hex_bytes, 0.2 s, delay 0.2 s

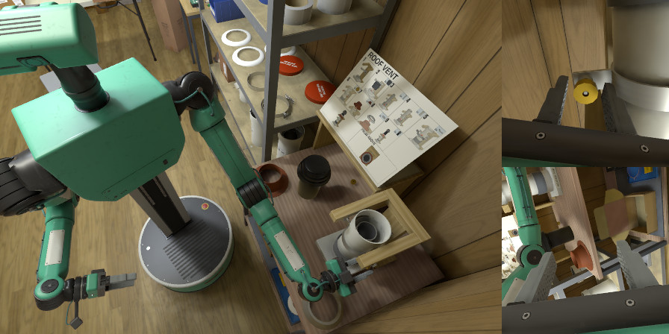R -401 891 154, 87 44 24, -43 90 -8, 68. L 374 901 199, 94 0 35, -34 -28 90, 38. Base. Camera 1813, -1 83 55, 100 1 0

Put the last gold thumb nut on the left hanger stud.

80080080080080080060F7D98196B680A7F6729A72800800800
